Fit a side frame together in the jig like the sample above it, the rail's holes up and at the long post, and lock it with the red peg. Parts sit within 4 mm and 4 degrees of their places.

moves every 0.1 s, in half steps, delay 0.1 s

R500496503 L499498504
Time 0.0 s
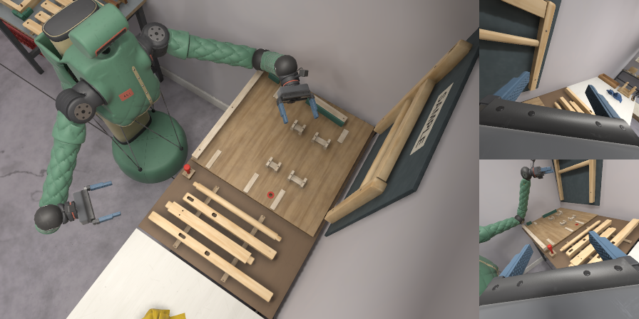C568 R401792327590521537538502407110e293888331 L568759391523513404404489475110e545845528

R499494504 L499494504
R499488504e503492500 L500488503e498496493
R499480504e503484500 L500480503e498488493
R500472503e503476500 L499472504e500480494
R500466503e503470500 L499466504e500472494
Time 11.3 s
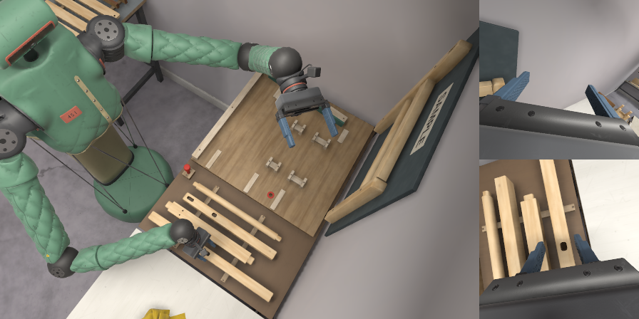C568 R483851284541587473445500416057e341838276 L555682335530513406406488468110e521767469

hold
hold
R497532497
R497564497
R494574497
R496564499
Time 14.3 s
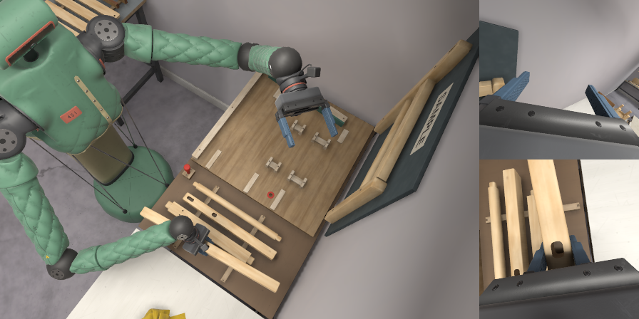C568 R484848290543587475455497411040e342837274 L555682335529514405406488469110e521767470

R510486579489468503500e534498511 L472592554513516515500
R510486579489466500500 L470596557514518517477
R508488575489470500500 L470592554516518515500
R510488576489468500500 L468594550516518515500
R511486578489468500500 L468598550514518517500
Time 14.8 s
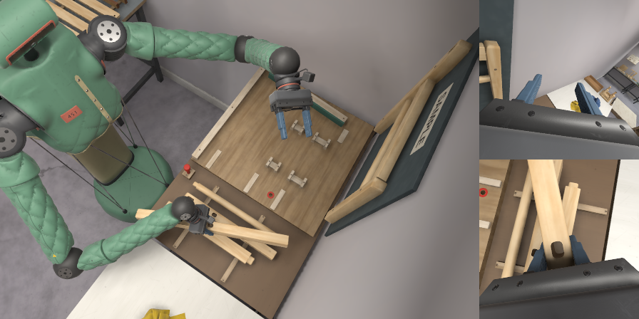C568 R487846310548586480485486402040e349835275 L549706348513527405404479481066e516776489

R510488573490468499500 L470594551514518517500
R510486576490468499500 L470596554514518517500
R508486578489468497500 L470594554516518515500
R510486576490468496500 L471590556516518515500
R510488576490468496500 L470592554514518517500e469532540
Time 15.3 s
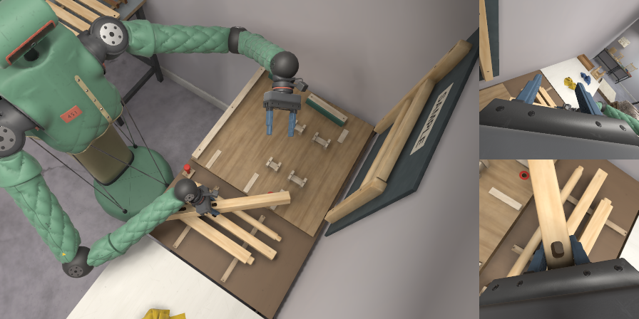C568 R492844334553584489520474405040e360832276 L541735364491542409407465493066e506785511

R510486576490468496500 L470594554514518517500
R511486578490468493500 L470594554514518517500
R510486576490468493500 L470594557514518517500
R508486578490468493500 L470592557514518514500
R510484579491468492500 L470592557516518515500
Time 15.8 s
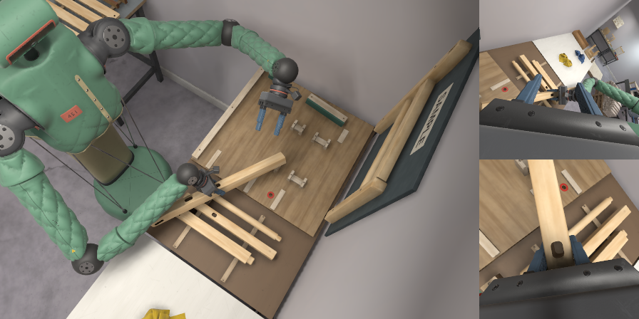C568 R496843352558581497545465418040e368830278 L535758378472549417412453502066e499790522

R511486578493468490500 L471592556514518517500
R510486576494468492500 L470590554514518517500
R510488576494468492500 L470592557516518515500
R510486576493468490500 L470592557516518515500
R510486579494468489500 L470590557513518515500
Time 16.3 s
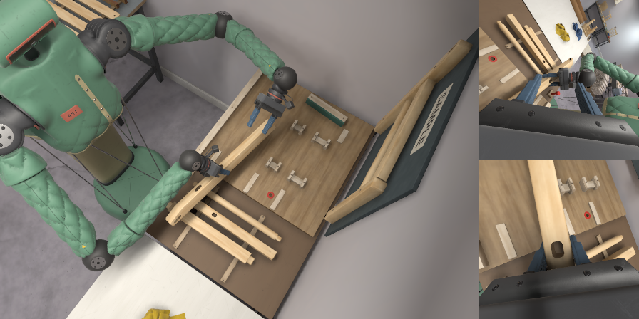C568 R500841374562578511567456440040e378827281 L528784394452554431421440509066e491791534

R510486576494470489500 L473586557513518515500
R508484578494470489500 L473590557516518515500
R508484578497468489500 L473590557516518515500
R510486576498468490500 L471588556514518514500
R508486561498476490500 L475572548511514511500
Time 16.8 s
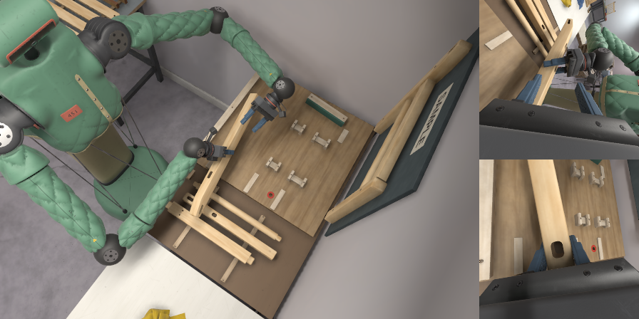C568 R504839398562573529578445470040e392821286 L521812411432553449434426512066e484793542

R505488552500480492500 L479556538510512510500
R502490538500486494500 L485542530509510508500
R500488525500490494500 L488528519506506506500
R499490516 L492516511503504503500
R497494506501498499500 L494506506
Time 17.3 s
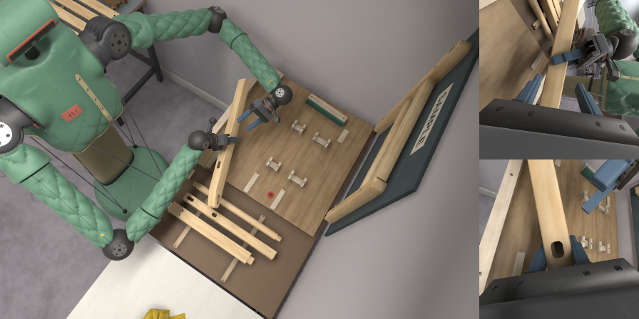C568 R506838409561570538579441483040e397820289 L518825419424550459441420512066e482794543

R496494501 L496500501
hold
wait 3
L494494500
L493492499
hold
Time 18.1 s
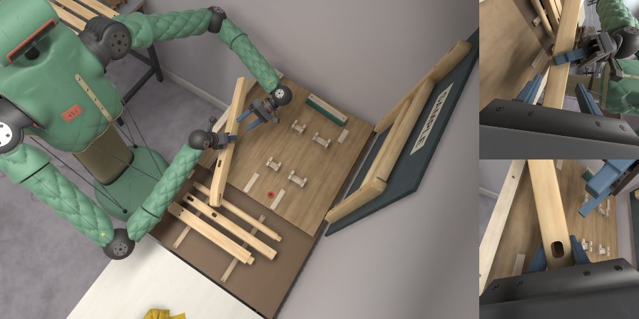C568 R506838410561570538579440484040e397820290 L517826420423550460441420513066e482794543

hold
L470518482501500501500e497530483
L443536467e491542480
L437538467
L446530472501500499500
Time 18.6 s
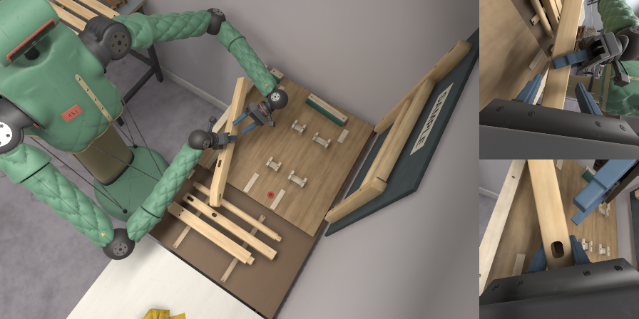C568 R506838410561570538579440484040e397820290 L509831416423550460442419512066e480799542

L454524478
L463518481
L477510489
hold
hold
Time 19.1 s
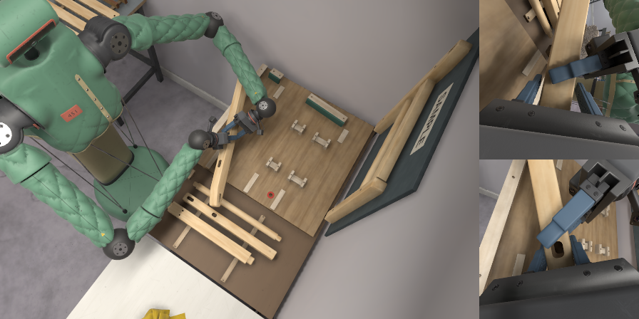C568 R506838410561570538579440484040e397820290 L501836411423550461442420512066e479801542

L497496500500500500460
L496496499500500500460
L496498499500500500460
L494496497500500500460
L494496500500500500490
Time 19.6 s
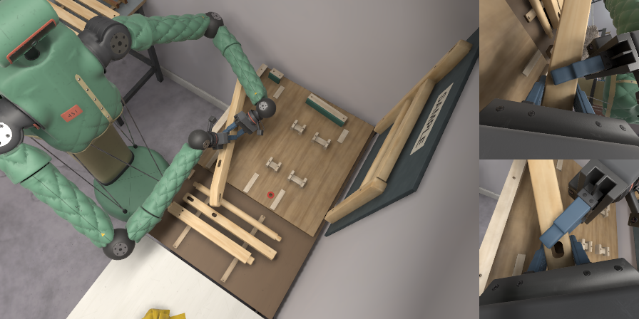C568 R506837410561570538579440484040e397820290 L501837411423550461442420512047e478802542

L494496500500500500490
L494496500500500500490
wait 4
R499498499499500499512
hold
hold
L499492499
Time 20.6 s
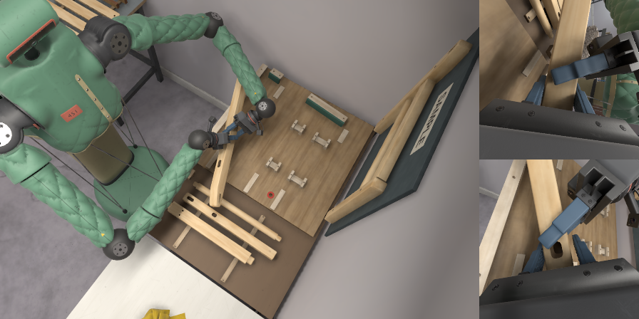C568 R506837410561569538578440484052e397819290 L500837411423550461442420511048e478802542

R484484490
R461458476
R444436465
R440430461
R444444448503504503500 L516498510499494496500
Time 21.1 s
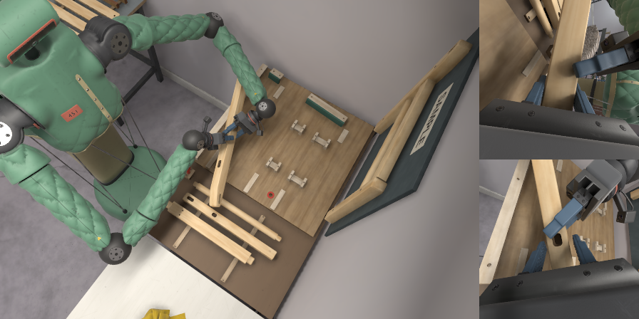C568 R498828405561569538578440484052e393816282 L500837411423550461442420511048e478802542

R450464429507508510500 L551508528497484486500
R454480416509512514500 L576514540498478479500
R456486410509514517500 L581514546500476477500
R456490404510516518500 L586514547501474476500
R459490407510516515500 L583514547503474477500
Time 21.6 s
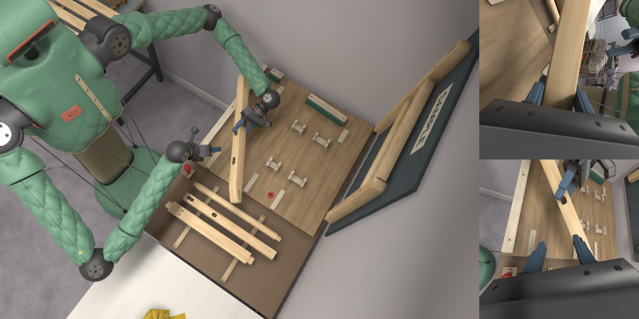C568 R485821384557573537582450472052e376812266 L517841419440560447429430501048e476792551

R458488406510516515500 L583512547503476477500
R456488407509514517500 L584514548503476477500
R456490407509514517500 L584514548505476477500
R458490409510516515500 L586514550507476479500
R458488406510516515500e430468457 L586512547507476479500
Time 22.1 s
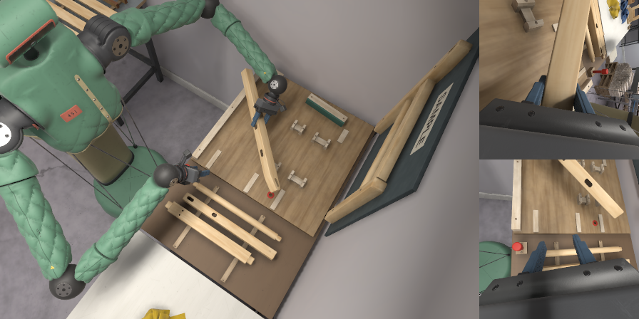C568 R475819361552577537583465458052e359808255 L539846430465570438419444483048e474785557

R458490406510514518500 L587512548508474477500e500500500
R456488407510514518500 L584512548510474479500
R455490406509516517500 L586514550510474479500
R456488407510516515500 L584510548510476479500
R456488407510516515500 L586510550511476480500
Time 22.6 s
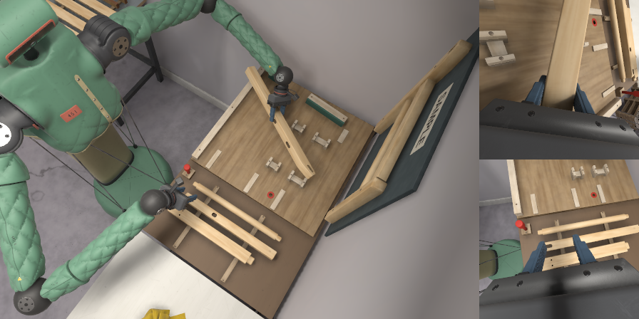C568 R463817336545581537580482443052e338799245 L563852442495578438417463459048e473780560

R459490416509514514500 L586510550512476481500
R466490428507510513500 L587510551514474480500
R475492445506508511500 L584512551514474480500
R481494459504506507500 L586510550515476481500
R486496475501504504500 L577508544514478483500
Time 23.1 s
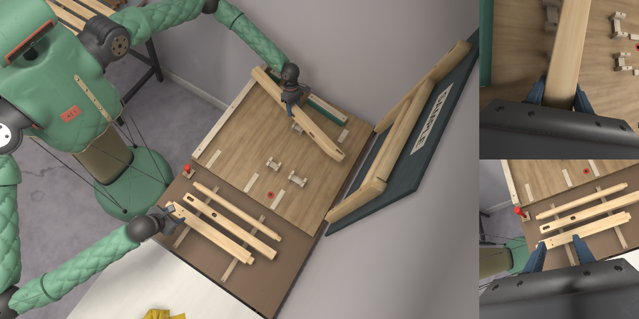C568 R454814316539583539574497433052e320792239 L587857455524583450425483436048e475781558

R490496485500502503500 L563504536511482486500
R493496493501502501500 L546502528510486490500
R496496499 L534496519507490493500
L521494512504492493500
L510492507
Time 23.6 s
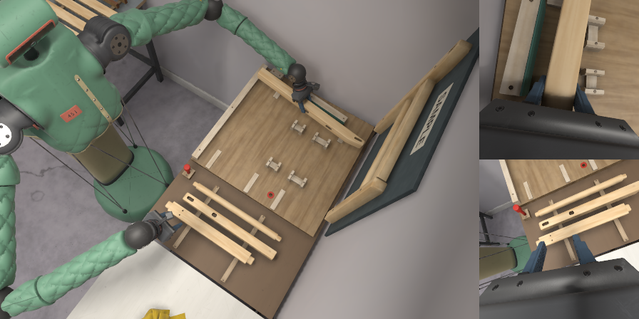C568 R452814312538584540573500431052e317790239 L604861464540585464436498423048e478785553

hold
hold
L497490500
hold
hold
hold
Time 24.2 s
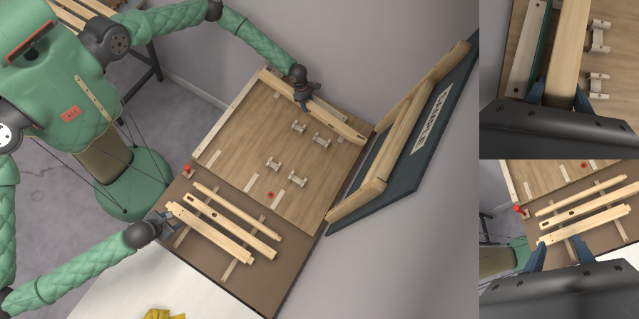C568 R452814312538584540573500431052e317790239 L606861465542584466437499422048e479786552

hold
L496488501
L494486503
hold
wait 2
L499526501
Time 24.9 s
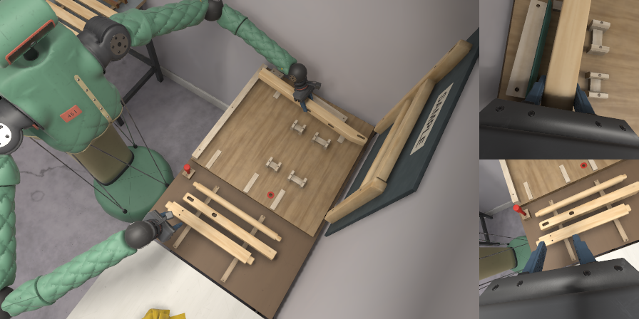C568 R452814312538584540573500431052e317790239 L605861465542584466437500422048e479785552

L499558504500500497500
L493558504
L492534506
L492508506
L493496502
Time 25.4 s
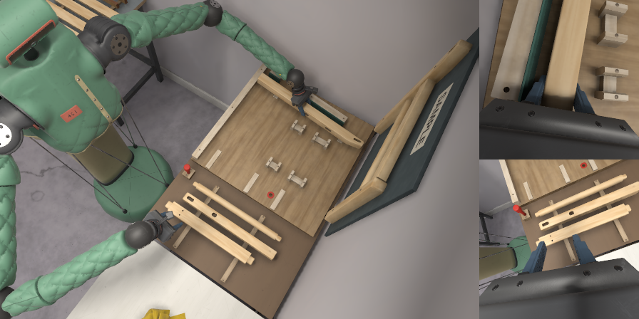C568 R452814312538584540573500431052e317790239 L605873466542584466437500422048e478791550

hold
hold
L497492500500500500510
L497492500500500500509
L496492501
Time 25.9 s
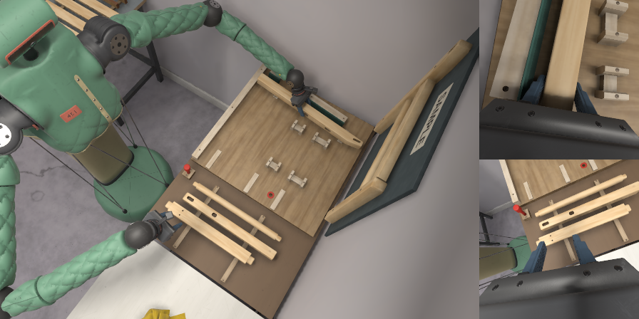C568 R452814312538584540573500431052e317790239 L605873466542584466437500422058e478791550

hold
L493498504
L476498516e490502507
L458494532
L448492539
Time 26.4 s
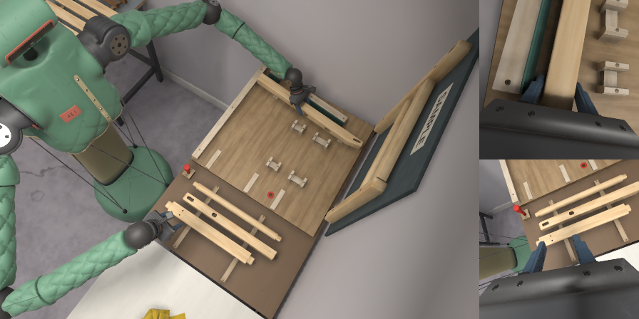C568 R452814312538584540573500431052e318790239 L602873469542584466437500422057e476790552

L447492540
L464494537
L479496536
L498498531
L509498531
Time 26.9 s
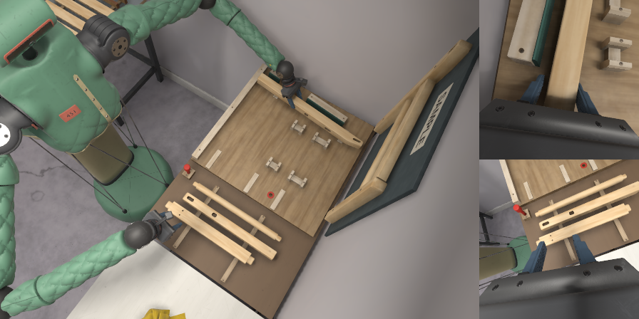C568 R452814312538584540573500431052e317790239 L593872478542584465437500423058e472777562

L516496532
L516494529
L509494520
hold
L502494507
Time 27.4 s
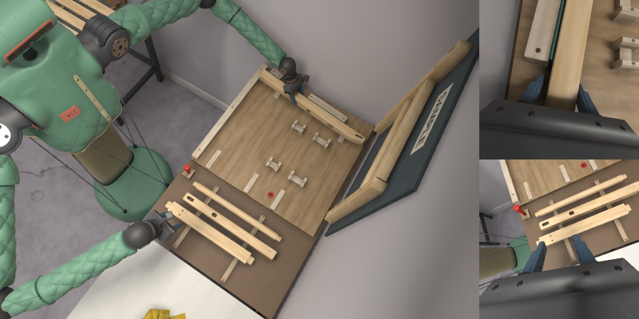C568 R452814312538584540573500431052e318790239 L596872484542584465437500422058e472776562

hold
L500494506
L496488499
L493476493
L493446493
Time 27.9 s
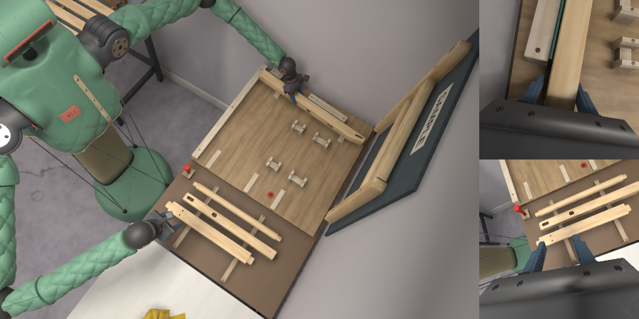C568 R452814312538584540573500431052e318790239 L596871484542584466437500422057e472776562

L493418493
L488402486
L481404471500500500491
L467434442500498500500
L454470419
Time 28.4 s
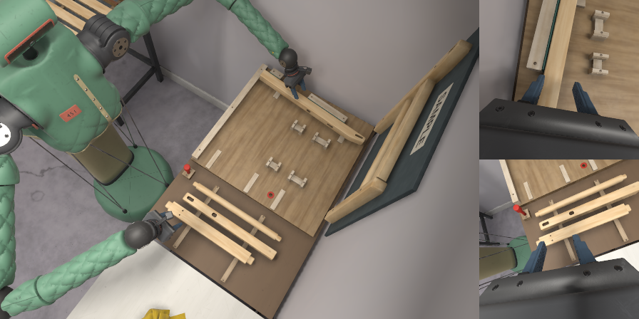C568 R452814312538584540573500431052e317790239 L593850478542584466437500422048e474758566

L449488406
L448490405500498500500
L445492402
L445492402501498501500
L445492402
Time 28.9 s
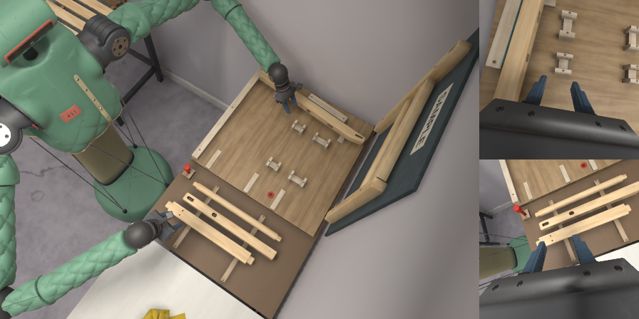C568 R452814312538584540573500431052e318790239 L579848453543584467439500421048e474766563

L443492400
L445492402500498500500
L445492402
L446494403
L446494403499498501500
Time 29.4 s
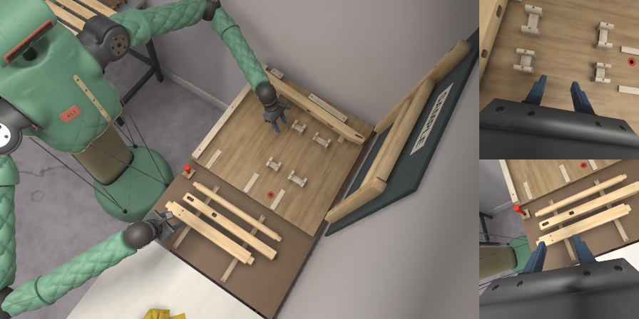C568 R452814312538584540573500431052e318790239 L565847427543585469440501420048e476786554

L448492405500498503500
L446492403
L445492402500498500500
L446494403500498500500
L448494405501498501500
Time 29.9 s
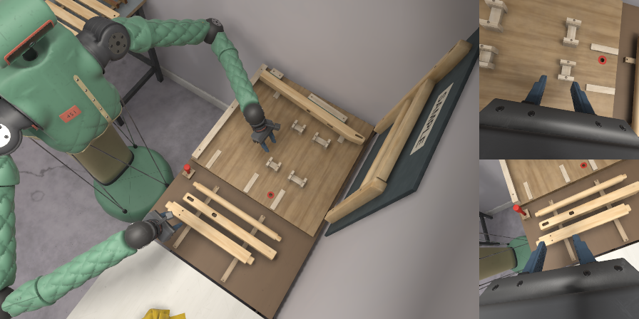C568 R452814312538584540573500431052e318790239 L550846401542585469441500419048e479806537

L446492403
L445492402
L445494402500498500500
L448494405
L448492405500498500500
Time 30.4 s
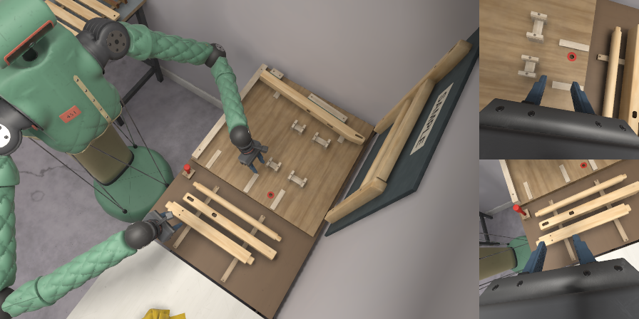C568 R452814312538584540573500431052e318790239 L536845375542586471443500418048e482822514

L448492405501498501500
L445494405
L446494406
L449494409500498500500
L455494420e509512408
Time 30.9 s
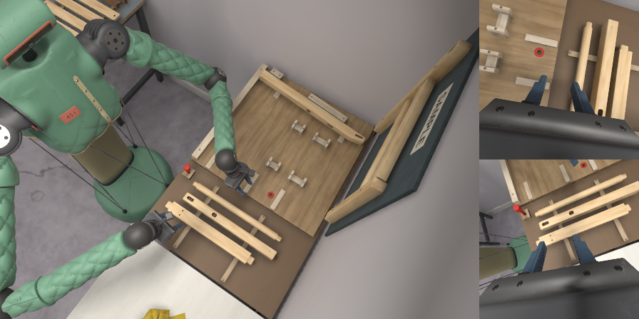C568 R452814312538584540573500431052e318790239 L521844349542586472444501417048e484832487

L465494438e526486436
L474494455499500501500e526480453
L483496469e522480466
L487498482e522480477
L496496493e520480488
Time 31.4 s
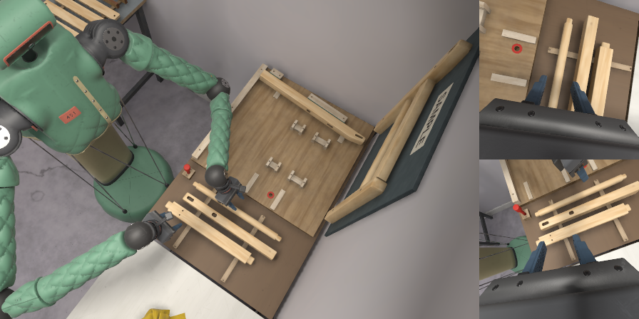C568 R452814312538584540573500431052e318790239 L514843334542587472444500417048e488830472

L499496501500500500500e510488493
Le504496493
L497498503
hold
hold
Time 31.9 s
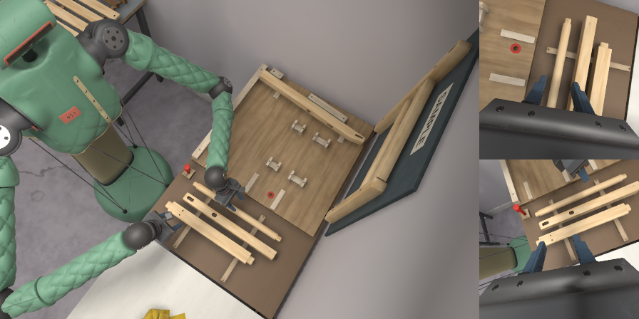C568 R452814312538584540573500431052e318790239 L513843334542587473444501417048e491827471

L500498503
L501500504
L503502506
L503502506
hold
hold
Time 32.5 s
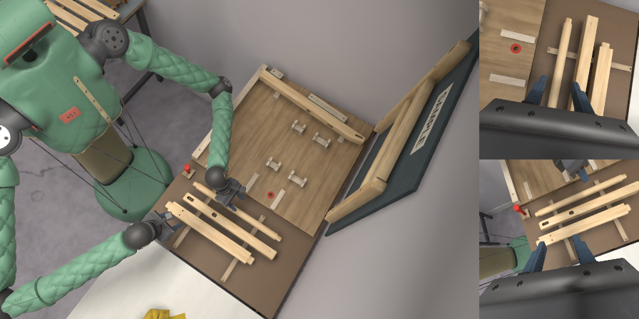C568 R452814312538584540573500431052e318790239 L514844334542587473444501417048e491828472

L497540503
L496582501
L496600501499498501500
L496590501
L497578503
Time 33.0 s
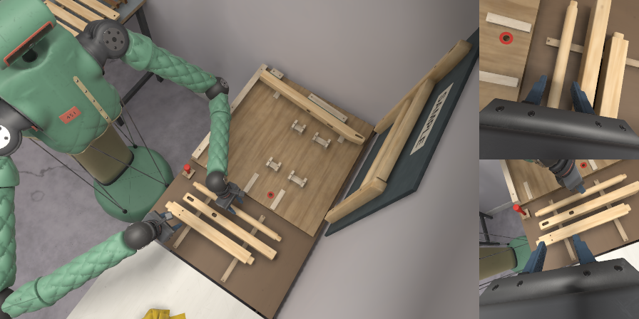C568 R452814312538584540573500431052e318790239 L513861334541587473445500416048e486832473

L497562503
L500550503
L499546504500500500460
L500528503500500500460
L499508501499500499460
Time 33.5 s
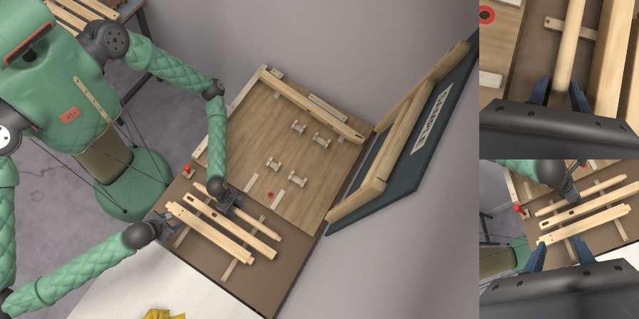C568 R452814312538584540573500431052e318790239 L513877334541587473445500416032e481836475

L500502503499500499490
L500502503500500500490
L500502503500500500490
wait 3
L500482503
L500460503
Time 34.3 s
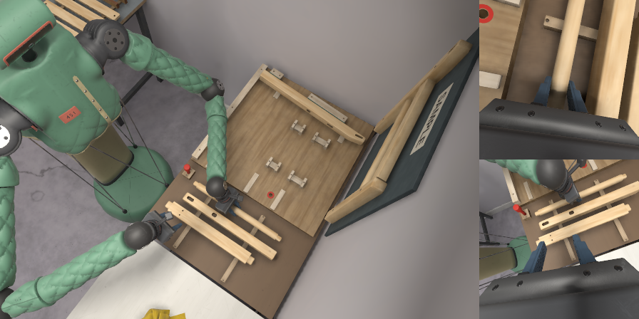C568 R452814312538584540573500431052e318790239 L513877334542587472445500417030e481837475

L500428503
L497408503
L497400503
L502408510500496500500
L519434529500484500500
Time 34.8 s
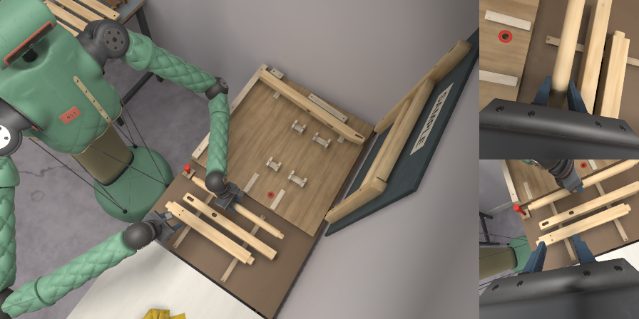C568 R451814312538584540573500431052e318790239 L513855335542587473446500416030e487831474

L536466552500472500500e521474515
L548488566500464500500e527462529
L550498571500462500500e532456534
L548506569500462500500e534452533
L548506569500462500500e536448532
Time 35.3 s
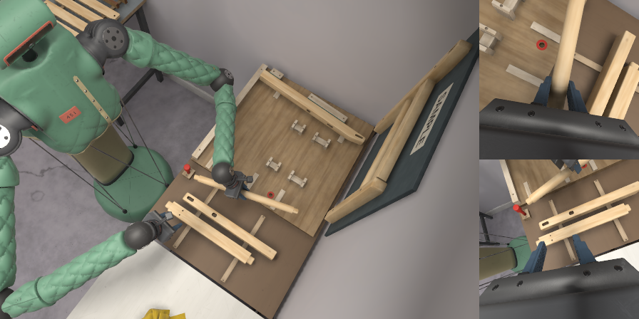C568 R452814312538584540573500431052e318790239 L525852350548587487475500403030e494821482

L548504569500462500500e529454528
L549504570500462500500e524458527
L548504569500464500500e520462522
L548502569501464499500e522460521
L543506567501462499500e513472515
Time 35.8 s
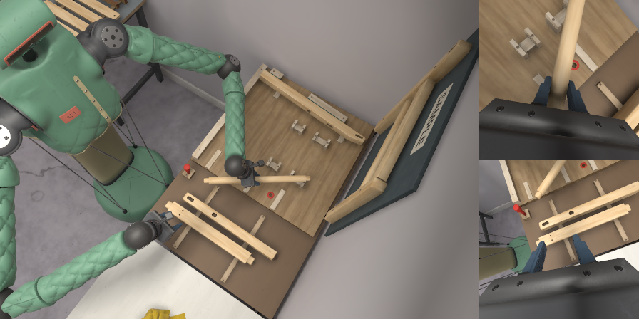C568 R452814312538584540573500431052e318790239 L538854366550587503507500400030e499812490

L546504567500462500500e513472515
L546504567500462500500e514468514
L548502569500462500500e512474514
L548502566500464500500e513472510
L546506567500462500500e513472510
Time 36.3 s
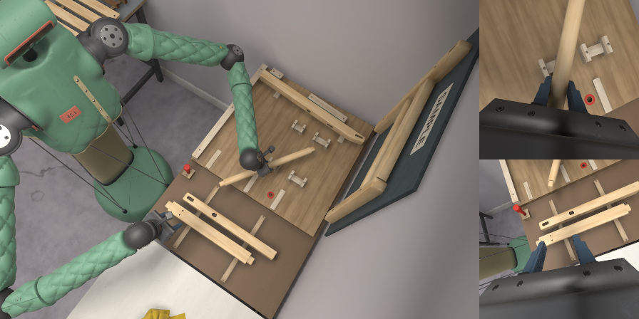C568 R452814312538584540573500431052e318790239 L551856384545587520542500409030e503803497

L546504567501462499500
L546502567501462499500
L545504569500462500500e501494504
L543504564500464500500e511476503
L539500555501470499500e511478497
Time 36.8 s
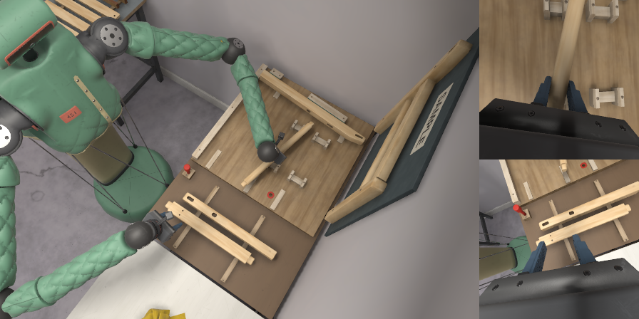C568 R452814312538584540573500431052e318790239 L566859404534587536573500432030e505796502

L529500545501476499500e506494494
L520500534500482500500
L514498522500486500500
L507494513
L501496504499496499500
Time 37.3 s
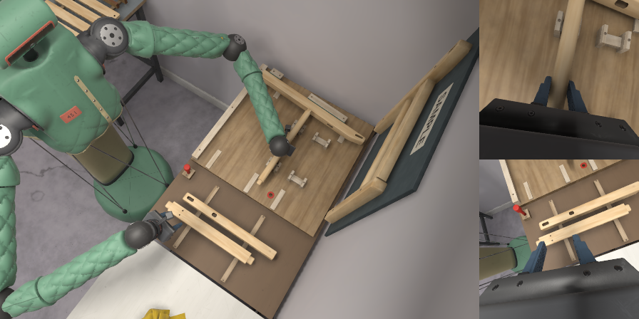C568 R452814312538584540573500431052e318790239 L572860412527587542583500444030e505794504

hold
L497494500501500499500
hold
hold
hold
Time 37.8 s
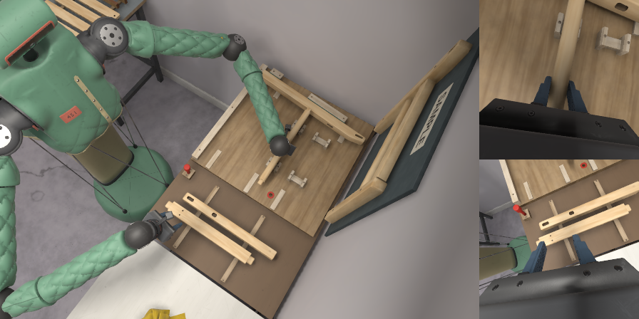C568 R452814312538584540573500431052e318790239 L572860412528586542584500445030e505794504

hold
L496494499
L496494496
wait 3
L496528499499500501500
L493560496
